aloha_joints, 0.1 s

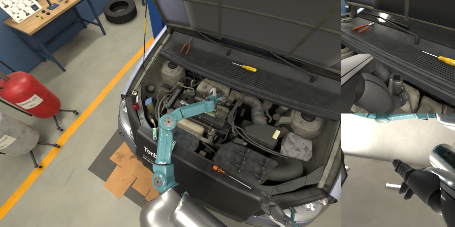R joints 67 35 -32 111 -3 39 -29, 461 -79 1296, 30 42 85, -75 65 -6, 0, tips 65 96 80, 23 80 105, 5 84 111. L joints -43 124 46 73 58 -43 133, 724 531 1055, 77 -17 -61, -21 -98 1, 0, tips 11 -45 122, 21 -45 123, 2 -50 124. Torso joints 205. Base. Camera 137 110 2006, 19 44 -88, 87 -50 -7
[-0.745, 2.164, 0.805, 1.280, 1.005, -0.757, 2.326, 0.00, 0.011, -0.045, 0.122, 0.021, -0.045, 0.123, 0.002, -0.050, 0.124, 1.169, 0.604, -0.560, 1.940, -0.052, 0.689, -0.513, 0.00, 0.065, 0.096, 0.080, 0.023, 0.080, 0.105, 0.005, 0.084, 0.111, 0.205, 0.000, 0.000, 0.000]

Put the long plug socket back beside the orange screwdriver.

[-0.738, 2.165, 0.808, 1.276, 1.019, -0.761, 2.313, 0.00, 0.021, -0.079, 0.101, 0.018, -0.026, 0.113, 0.005, -0.039, 0.117, 1.169, 0.605, -0.559, 1.942, -0.052, 0.688, -0.513, 0.00, 0.064, 0.095, 0.080, 0.023, 0.081, 0.105, 0.005, 0.085, 0.111, 0.205, 0.000, 0.000, 0.001]
